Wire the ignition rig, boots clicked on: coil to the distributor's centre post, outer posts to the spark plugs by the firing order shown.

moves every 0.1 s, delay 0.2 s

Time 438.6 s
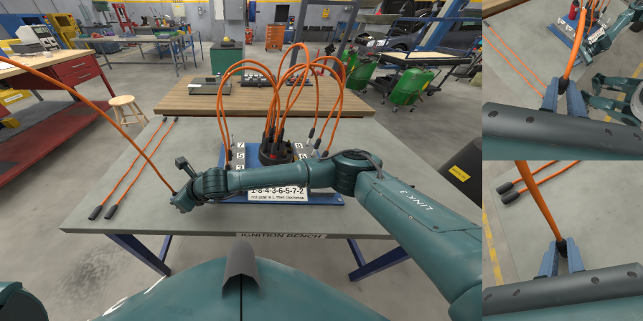C543 R448609322430566528537501593015e561561305 L389522302562567541555499417015e366538228 E500543

R518465489501509501500e515491502 L523510512501503498500
R521460487502510501500e515488502 L526511514501503498500
R524454485502511501500e513486502 L530513516501504498500
R527453484502511501500e513482503 L532514517501504498500
R531454486502512502500e513481502 L533516518501504497500
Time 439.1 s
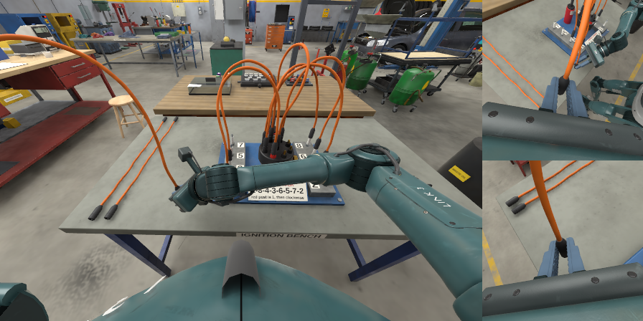C543 R456592316434564539550499587015e567558305 L400527307566565539551499414015e366538228 E500543

R535459490502512502500e518480501 L534515519501504497500
R539466497502511501500e522483498 L534515519501504498500
R541473505502510500500e527486495 L534515519502504498500
R542479515502510501500e535488491 L535516519502503498500
R544484525502510501500 L534516518501503498500
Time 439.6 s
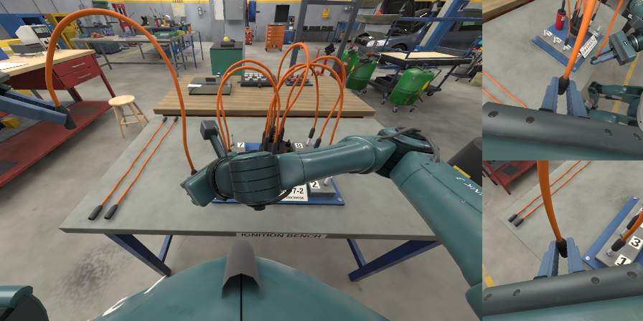C543 R475570312441560554567498574015e576548306 L419535318572561534544498410015e366536233 E500543

R549486531501509501500 L535516519501503498500
R552486532501509501500 L535516519501503498500
R559485532501509501500e554492466 L535516519501503498500
R564485530502509501500e555490458 L535516519501503498500
R570485525502509501500 L535515519501503498500
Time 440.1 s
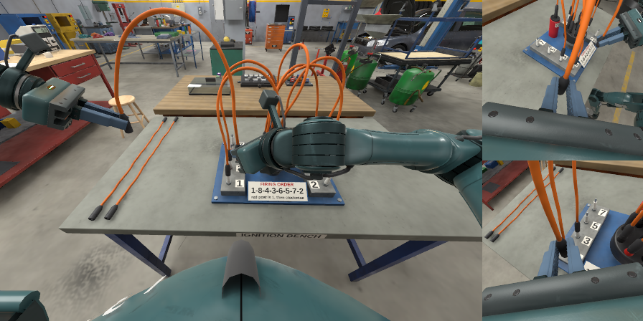C543 R501561326451557565579498561015e599544297 L438544328576558530538499408015e368532244 E500543

R573486519502509501500 L534515519501503498500
R569490514502509501500 L533516522501503498500
R559495511502510501500 L531515525501503499500
R541501511501510502500 L527514530501503498500
R523506512501510502500 L524513534502503498500e521500536
